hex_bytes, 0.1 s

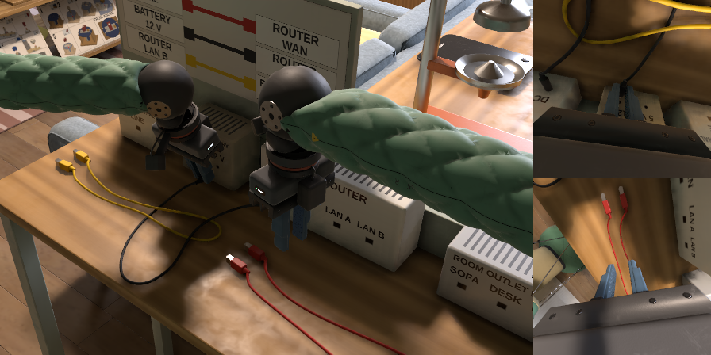R 40 589 663, 1 100 0, 74 -1 67, 24. L -104 671 917, 21 94 26, -78 0 62, 11. Base. Camera 721, 1 60 80, 100 -1 0

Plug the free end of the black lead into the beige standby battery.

800800800800800800C8B7CB801816800800800FFF800800800
